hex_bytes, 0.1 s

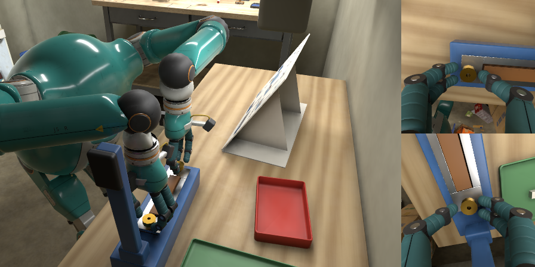R -94 493 456, 0 100 0, 88 0 -48, 31, tips 0 -25 145, 12 23 146, -12 23 147. L -42 493 628, 1 100 1, -25 1 -97, 31, tips 0 25 145, 12 -23 146, -12 -23 147. Base. Camera 588, 1 55 84, 100 -2 0

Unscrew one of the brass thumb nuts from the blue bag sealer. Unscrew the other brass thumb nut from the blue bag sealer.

8028057FD802800AA7C0D8008008008008008008008008007FD7FA7FE7FD806AA3C19800800800800800800800800800800800800
